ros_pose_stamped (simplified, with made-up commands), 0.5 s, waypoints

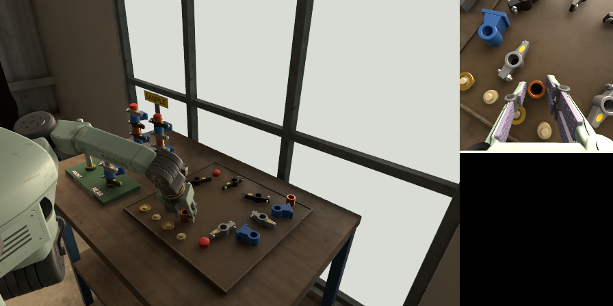R 611 -107 856, 44 8 -90, 17 -99 0, 37. Base. Camera 0 -486 1443, 82 32 -47, 37 -93 2
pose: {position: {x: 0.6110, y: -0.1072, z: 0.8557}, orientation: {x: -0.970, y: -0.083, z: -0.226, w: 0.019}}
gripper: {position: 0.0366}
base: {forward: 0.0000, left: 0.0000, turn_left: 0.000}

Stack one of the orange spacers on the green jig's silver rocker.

pose: {position: {x: 0.6110, y: -0.1072, z: 0.8558}, orientation: {x: -0.970, y: -0.083, z: -0.226, w: 0.019}}
gripper: {position: 0.0171}
base: {forward: 0.0002, left: 0.0001, turn_left: 0.000}
